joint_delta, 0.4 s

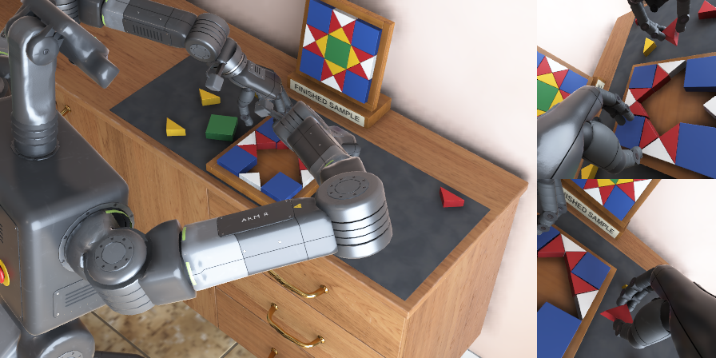R joints 115 33 -115 105 60 -56 76, 567 -93 73, 0 0 -100, 99 17 0, 18, tips 15 29 124, 24 61 126, 6 62 125, -10 42 58, -22 41 52. L joints 100 42 -96 100 74 -49 24, 565 102 68, -1 0 -100, -77 64 0, 39, tips 15 -20 124, 24 -73 126, 6 -75 125, -10 -40 65, -21 -39 59. Torso joints 171. Camera -265 -959 1292, 43 54 -72, 78 -63 0

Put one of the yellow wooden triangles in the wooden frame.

R480398513496475457592485t501507498i499496498m500497499r500500500l501499500 L517508489442405441709494t500499500i500502500m500503500r500500501l500500502 T499
